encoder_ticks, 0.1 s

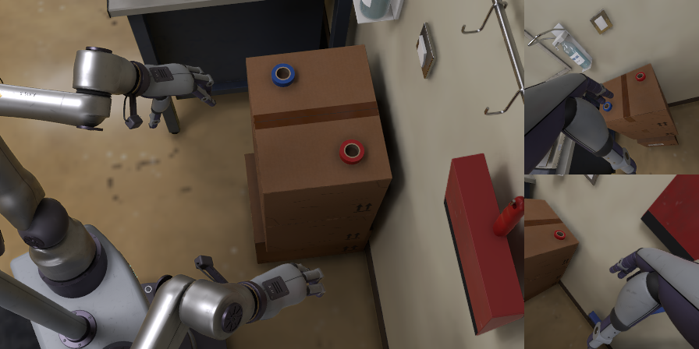R joints -36 -7 106 -40 64 42, 395 -212 1186, 0 0 -100, 100 0 0, 106, tips 16 -12 136, 28 115 137, 5 116 138, -18 116 134. L joints -36 -7 106 -40 64 42, 395 212 1186, 0 0 -100, -100 0 0, 106, tips 17 12 136, 28 -115 137, 6 -116 138, -18 -116 134. Camera 282 -422 2342, 15 34 -93, 89 -46 -2
1634,1974,3254,1592,2775,2531,106,16,-12,136,28,115,137,5,116,138,-18,116,134,1634,1974,3254,1592,2775,2531,106,17,12,136,28,-115,137,6,-116,138,-18,-116,134

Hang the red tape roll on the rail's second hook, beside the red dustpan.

1634,1974,3254,1592,2775,2531,106,16,-12,136,28,115,137,5,116,138,-18,116,134,1634,1974,3254,1592,2775,2531,106,17,12,136,28,-115,137,6,-116,138,-18,-116,134
